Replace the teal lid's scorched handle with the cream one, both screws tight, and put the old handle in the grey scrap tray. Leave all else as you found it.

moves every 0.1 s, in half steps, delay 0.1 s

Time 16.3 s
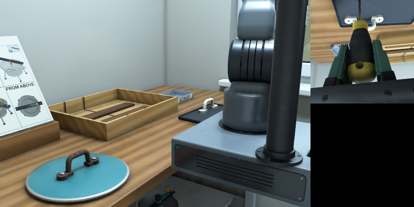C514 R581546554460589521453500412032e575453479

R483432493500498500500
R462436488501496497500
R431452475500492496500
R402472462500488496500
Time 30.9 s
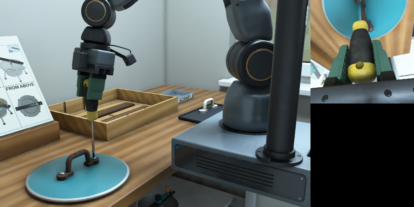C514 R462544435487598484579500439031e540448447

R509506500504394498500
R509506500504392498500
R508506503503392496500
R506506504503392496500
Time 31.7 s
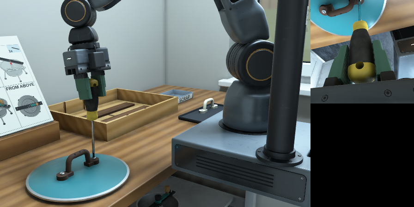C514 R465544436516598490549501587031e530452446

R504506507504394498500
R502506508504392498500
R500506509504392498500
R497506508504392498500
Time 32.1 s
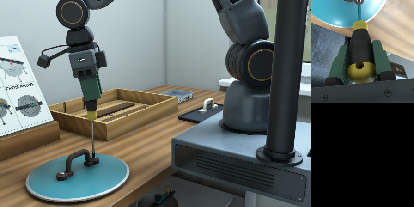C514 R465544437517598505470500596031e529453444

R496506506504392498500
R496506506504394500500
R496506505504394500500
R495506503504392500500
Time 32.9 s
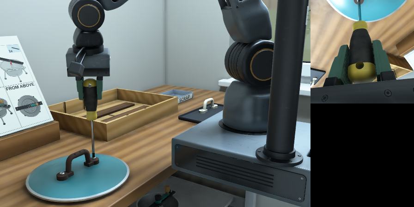C514 R463544438494598518404499473031e536450443

R498506501502466499500
hold
hold
hold
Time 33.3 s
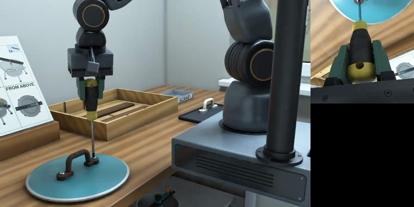C514 R462544438492598517409499459031e537450443

R501498502500500500500
R501492502500502500500
R501490502500522500500
R503492501498546501500
R503498501498574501500
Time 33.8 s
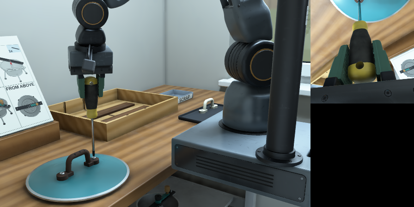C514 R463542438494598518403499476031e537450443

R505500502497596499500
R507500501497604499500
R506500499498604501500
R505500497500604500500
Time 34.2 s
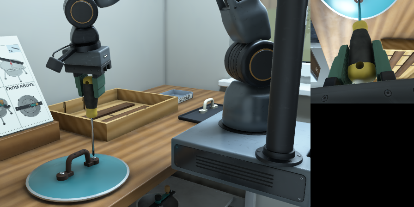C514 R464542438508598516413499550031e533451443

R505500497499604498500
R505500497497606499500
R504500495498606501500
R502500495498604501500
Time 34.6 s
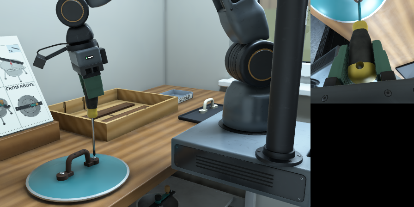C514 R465542438518598507466500594031e530452444

R501500493498606501500
R499498494498604501500
R500498496498604501500
R497500495498606501500
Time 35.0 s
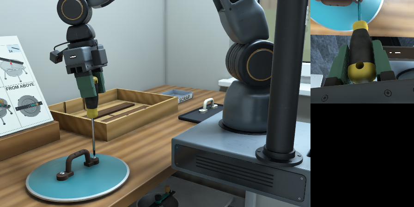C514 R465542436516598490553500584031e531452446

R497500495498604501500
R495498496500604500500
R495498498498606501500
R495500498498606501500
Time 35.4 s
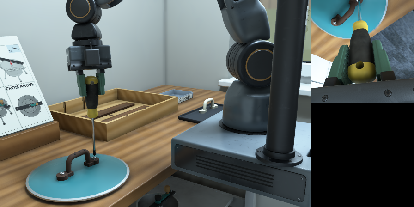C514 R464542435504598482598500520031e535450447

R494498501497604499500
R494498501497604499500
R495500503498606501500
R495500503498606501500
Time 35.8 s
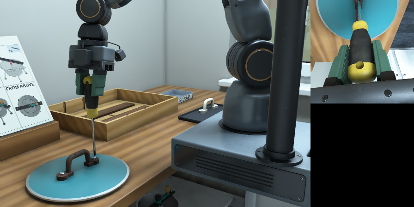C514 R463542435490598484582499443031e540449447

R495498503498602501500
R496498502500582500500
R499500503500560500500
R501506502500534500500
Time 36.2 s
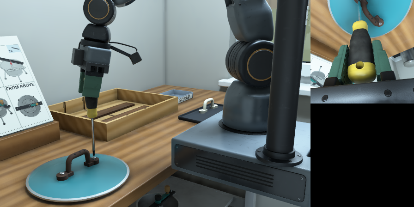C514 R462542436482598493533500406031e542448446

R500510500
R498510501
R500508500499496498500
R502506499499478498500
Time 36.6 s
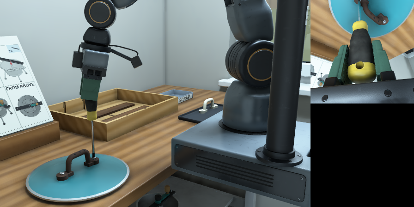C514 R462544436481598494528500404031e541448446

R504506498499454498500
R505506497501426497500
R507506496501404497500
R507506496503394496500
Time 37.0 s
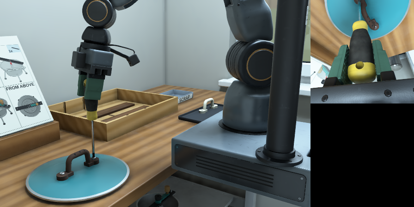C514 R462544435486598486572500431031e540448447

R508506498503392496500
R509506500504394498500
R510506502504392498500
R508506503503392496500
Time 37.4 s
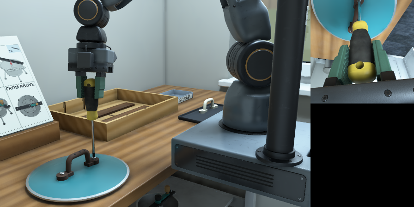C514 R464544435500598481600501505031e535450447

R506508504503392496500
R507508505504392498500
R507508505504392498500
R505508506504392498500
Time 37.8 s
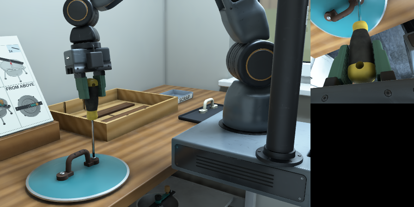C514 R464543436512598486573501569031e532451447

R504508507504392498500
R504506507504394498500
R502506508504392498500
R500506509504392498500
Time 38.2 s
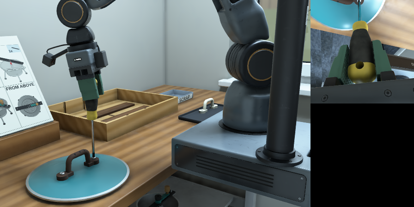C514 R465543437518598500501500600031e529453445

R499506507504392498500
R496506506504392498500
R496506505504392498500
R496506505504394498500
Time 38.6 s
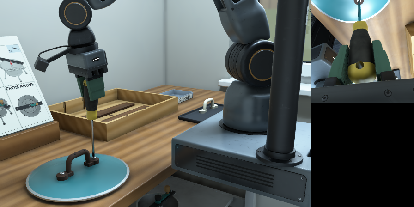C514 R464543438512598513428500569031e530452443

R495506503504392498500
R495506503504392500500
R494506501503396501500
R496506500502414499500
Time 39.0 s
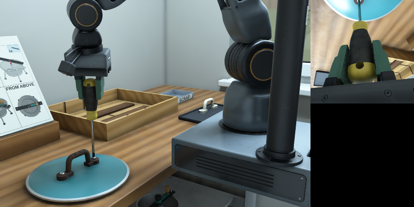C514 R463544438498598518400499496031e534451443

R496506500502438499500
R497506499502466499500
hold
hold
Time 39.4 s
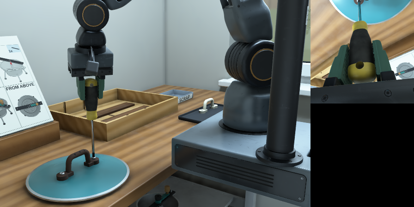C514 R462544438492598517409499459031e537450443

hold
R501498502
R499492503500504500500
R502490504498522501500
R504492503498546501500
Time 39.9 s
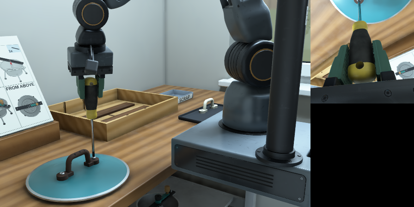C514 R463542439493598517406499466031e538449444

R503496501498574501500
R504500500499594498500
R507500501499604498500
R506500499498606501500
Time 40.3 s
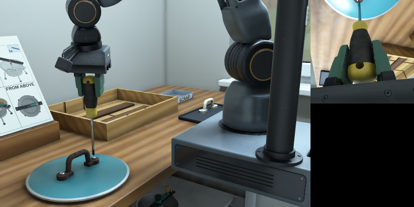C514 R464542439505598518405499531031e534451443

R506500499498604501500
R505500497498606501500
R504500495498604501500
R504500495498606501500
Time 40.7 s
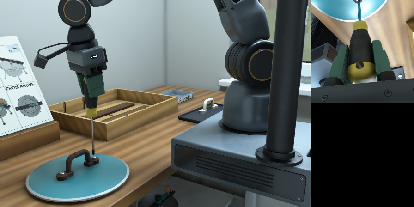C514 R465542438515598510448499585031e531452444

R504500494497606499500
R502500495497604499500
R499500494498604501500
R497500495498604501500
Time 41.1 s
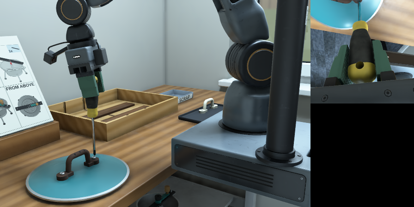C514 R465542437518598496526500597031e530452445

R497500495498604501500
R498500496500606500500
R496498497500606500500
R494498496498604501500
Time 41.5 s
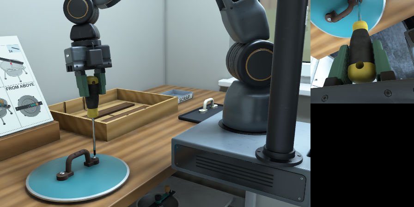C514 R464542435508598484592499539031e534451447

R495500498498606501500
R494498501498606501500
R494498501498606501500
R494498501498604501500
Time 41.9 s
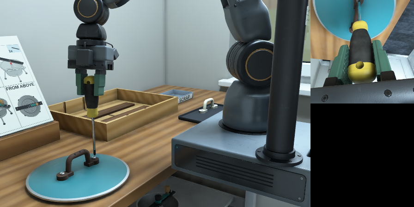C514 R463542435493598483592499460031e539449447

R495500503498604501500
R495498503498602501500
R497498504498584501500
R499500503498560501500
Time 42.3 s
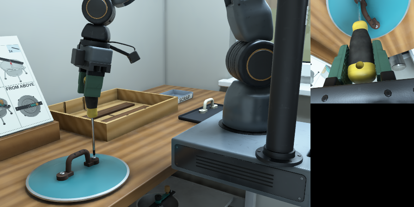C514 R462542436484598491547499412031e541448447

R500506500499532498500
R500510500
R500510500500502500500
R501512502500496500500
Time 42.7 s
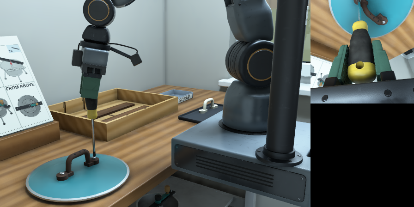C514 R462543436483598494528499404031e541448446

R500512500500476500500
R502512499502452499500
R503512496502422499500
R505512497502400499500
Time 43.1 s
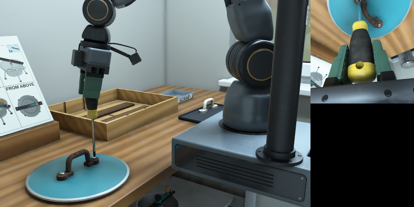C514 R462543436484598490551499414031e541448447

R505512497502390499500
R508512498502388499500
R508512498502388499500
R507512501504388498500
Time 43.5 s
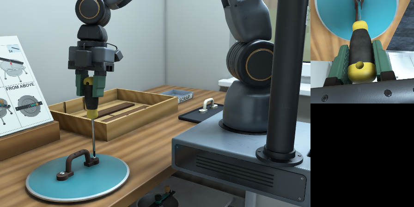C514 R463543435498598481599500489031e537450447

R508514503504388498500
R509514504502388499500
R507514505503388496500
R505514506503390496500
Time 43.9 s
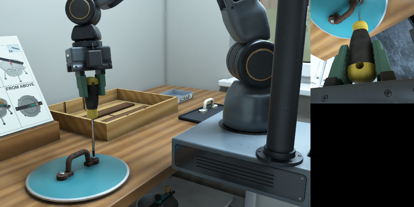C514 R464543436512598486575500567031e532451447

R505512506503388496500
R504512507504386498500
R502512508504388498500
R502512508504388498500
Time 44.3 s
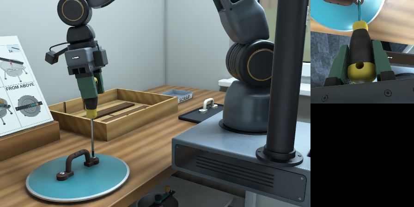C514 R465543437517599498510500599031e530452445

R500512509504390498500
R497512508505388497500
R496512506505386497500
R496512506504388498500
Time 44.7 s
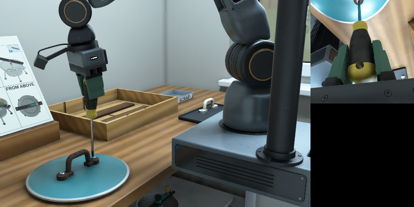C514 R464543438512599512433499575031e531452444

R494512505504388498500
R495512503504388498500
R494512501504388498500
R494512501504392500500
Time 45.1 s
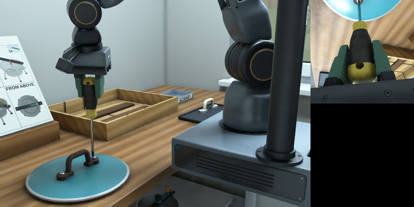C514 R463543438497598517401499490031e536450443

R496512500504412500500
R497512499504436498500
R498512501502464499500
hold
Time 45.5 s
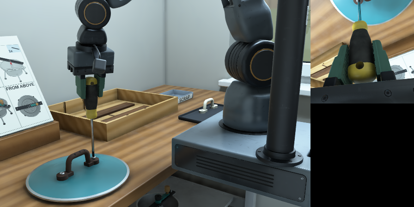C514 R462543438489598514416499445031e538449444

hold
hold
R499500503
R499490503503502501500
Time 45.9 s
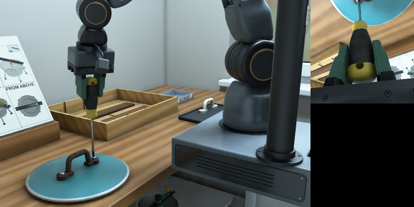C514 R462543438489598514417498444031e539449444

R501488502503522501500
R504494503500548500500
R504500503497576499500
R505500502497598499500
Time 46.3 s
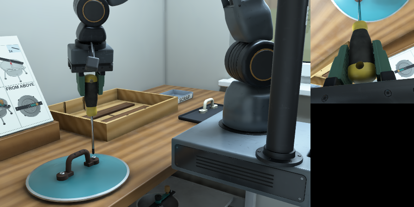C514 R462541439493598518406499466031e538449444

R507500501498608501500
R507500501498610501500
R506500499498610501500
R505500497498610501500
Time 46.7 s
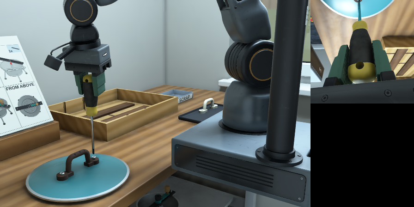C514 R464541439507598517411499546031e534451443

R505500497497608499500
R504500495497608499500
R504502494498608501500
R502500495498610501500
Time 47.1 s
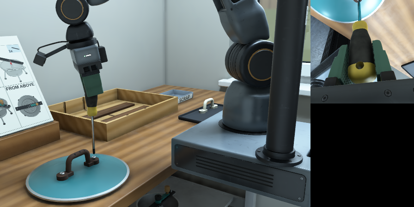C514 R465541438518598505474499597031e530452444

R502498495498610501500
R500498496498608501500
R499500494498610501500
R497500495497610499500
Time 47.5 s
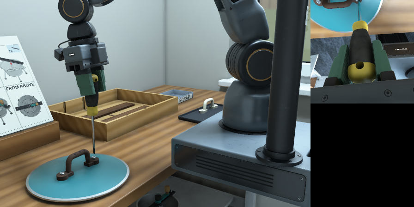C514 R465541436515598489563499577031e532451446

R495500496498610501500
R494500496498610501500
R494498496498610501500
R493498499498610501500
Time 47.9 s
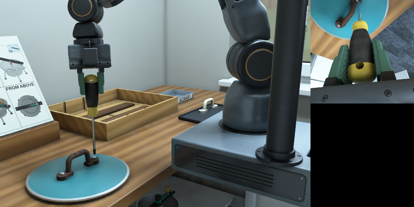C514 R464541435503598481599500514031e535450447

R494500501497608499500
R494500501497610499500
R495498503500608500500
R496498505498606501500
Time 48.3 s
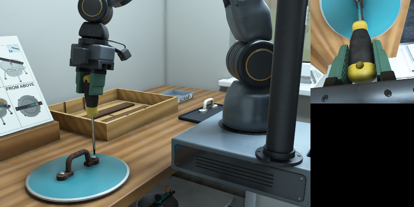C514 R462541436487598486571499429031e541448447

R496498505498588501500
R497498504500562500500
R498500501500534500500
hold
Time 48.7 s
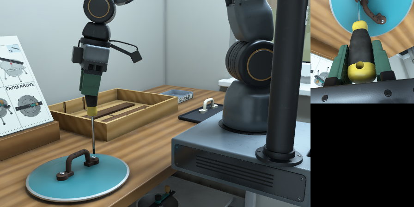C514 R462541436482598494529499404031e543448446

hold
hold
R500506500
R500512500
R500514500
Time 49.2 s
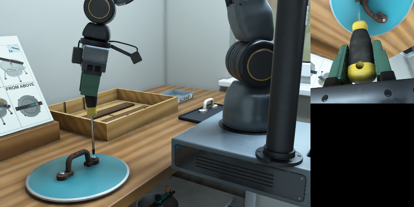C514 R461542436482598494528499404031e542448446

R500512500500496500500
R502510499500478500500
R502510499502454499500
R503510496502426499500
